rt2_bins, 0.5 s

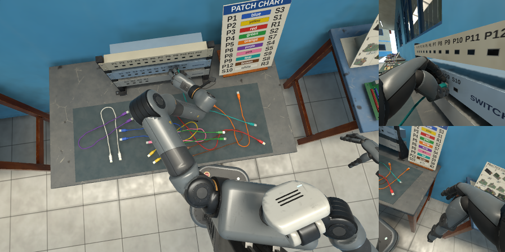R 309 -420 224, -7 29 -95, 98 18 -2, 96, tips 17 -13 122, 29 106 123, 6 107 125, -18 107 121. L 598 354 204, 71 30 -63, -4 -89 -46, 18, tips 18 -28 124, 25 -60 123, 6 -65 124, -13 -41 61. Base. Camera 126 240 1196, 21 3 -98, 12 -99 0

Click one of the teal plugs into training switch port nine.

0 128 128 128 128 128 128 0 128 128 128 128 128 128 128 128 128 128 128 128 125 127 129 127 127 129 191 128 128 128 128 124 128 128 128 128 128 129 130 128 128 128
